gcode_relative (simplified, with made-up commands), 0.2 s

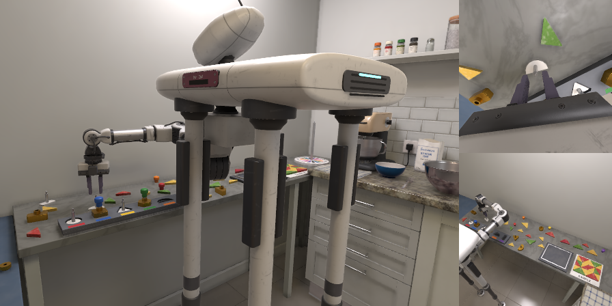R 687 269 937, 0 0 -100, -36 -93 0, 28. Base. Camera -514 539 1320, 76 -62 -19, -63 -78 2

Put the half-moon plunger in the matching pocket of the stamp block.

G91 G1 X-0.9 Y0.4 Z-21.0
